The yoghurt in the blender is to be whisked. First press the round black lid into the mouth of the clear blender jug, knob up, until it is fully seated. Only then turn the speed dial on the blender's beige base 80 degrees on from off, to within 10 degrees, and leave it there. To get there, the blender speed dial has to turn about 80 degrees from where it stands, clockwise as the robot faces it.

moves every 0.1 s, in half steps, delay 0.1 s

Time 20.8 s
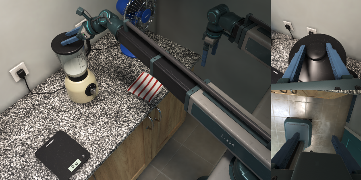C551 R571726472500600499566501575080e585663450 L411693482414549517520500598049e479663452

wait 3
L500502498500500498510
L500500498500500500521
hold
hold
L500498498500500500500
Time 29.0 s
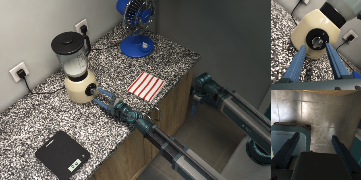C551 R571824472500600499566501575080e585762450 L435767463425509565542429557048e499762403

L478496522
L484496516
L493496507
L498496500
hold
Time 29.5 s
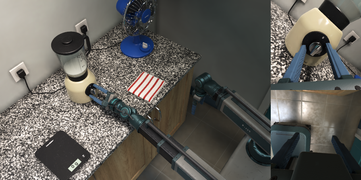C551 R571824472500600499566501575080e585762450 L429767468425509566542429557048e493762409

L502496498500500500470
hold
hold
hold
hold
hold
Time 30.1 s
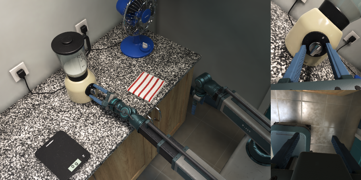C551 R571824472500600499566501575080e585762450 L429767468425508566542429557048e493762409

hold
hold
L500496498498500504500
L500496498484502514500
L500496498469504529500
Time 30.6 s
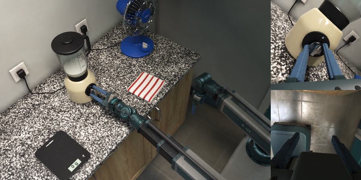C551 R571824472500600499566501575080e585762450 L429767468425508566543430557032e493762409

L500496498451506545500
L500496498440508556500
L500496498435510557500
L502496500435510557500
L502496500435510557500
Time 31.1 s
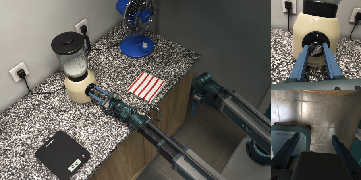C551 R571824472500600499566501575080e585762450 L429767468425509565564485575032e493762409

L502496500437510558500
L502496500446510549500
L502496502458508538500
L502496502478506522500
L504498502493504507500
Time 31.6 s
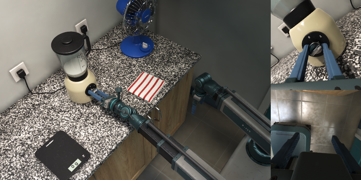C551 R571824472500600499566501575080e585762450 L429767468425509565559553561032e493762409

hold
hold
hold
hold
L504498502502502498515
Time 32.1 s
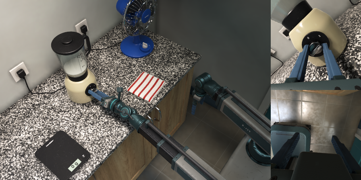C551 R571824472500600499566501575080e585762450 L429767468425509566557558558032e493762409

hold
hold
hold
hold
hold
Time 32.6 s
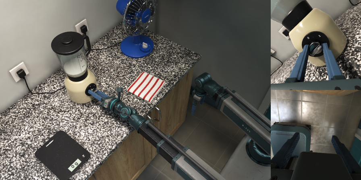C551 R571824472500600499566501575080e585762450 L429767468425509566558557558032e493762409

hold
hold
hold
L511496487
L527496475
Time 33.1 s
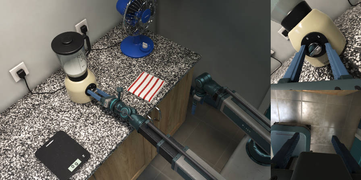C551 R571824472500600499566501575080e585762450 L429767468426509566558557558047e493762409

L547496457
L562498444
L569498437
L567496439
L545496459
